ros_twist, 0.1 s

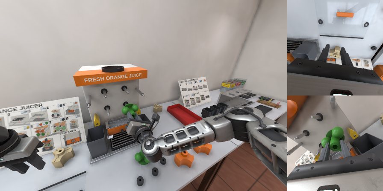R 540 11 241, 95 33 0, 28 -82 -49, 33. L 352 341 194, 15 1 -99, -15 99 -2, 36. Base. Camera 132 -9 542, 90 -8 -42, -9 -100 0

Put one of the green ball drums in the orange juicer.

right_twist: {linear: {x: 0.039, y: 0.013, z: 0.001}, angular: {x: 0.00, y: 0.00, z: 0.00}}
right_gripper: {position: 0.000}
left_twist: {linear: {x: 0.000, y: 0.000, z: 0.000}, angular: {x: 0.00, y: 0.00, z: 0.00}}
left_gripper: {position: 0.036}
cmd_vel: {linear: {x: 0.000, y: 0.000}, angular: {z: 0.00}}
